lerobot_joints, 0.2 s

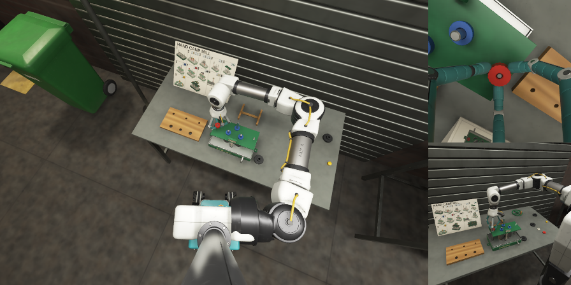R joints 92 24 -104 87 -88 77 167, 519 -9 171, 0 0 -100, 25 97 0, 26, tips 0 -20 199, 17 10 198, -18 8 199. Torso joints 468. Base. Camera 36 -6 1147, 36 1 -93, 3 -100 0
{"j1.pos": 92.4, "j2.pos": 23.7, "j3.pos": -104.3, "j4.pos": 87.1, "j5.pos": -87.8, "j6.pos": 76.8, "j7.pos": 167.4, "grip.pos": 15, "thumb_x.pos": 0.0, "thumb_y.pos": -19.6, "thumb_z.pos": 199.0, "index_x.pos": 16.8, "index_y.pos": 9.7, "index_z.pos": 198.4, "middle_x.pos": -17.8, "middle_y.pos": 8.4, "middle_z.pos": 199.0, "t1.pos": 468.2, "forward.pos": 0.0, "left.pos": 0.0, "turn_left.pos": 0.0}

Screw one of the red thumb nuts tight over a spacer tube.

{"j1.pos": 92.4, "j2.pos": 23.6, "j3.pos": -104.3, "j4.pos": 87.2, "j5.pos": -87.7, "j6.pos": 76.8, "j7.pos": 167.5, "grip.pos": 16, "thumb_x.pos": 0.0, "thumb_y.pos": -20.1, "thumb_z.pos": 199.0, "index_x.pos": 17.8, "index_y.pos": 10.7, "index_z.pos": 198.4, "middle_x.pos": -18.8, "middle_y.pos": 9.4, "middle_z.pos": 199.0, "t1.pos": 468.2, "forward.pos": 0.0, "left.pos": -0.2, "turn_left.pos": 0.0}
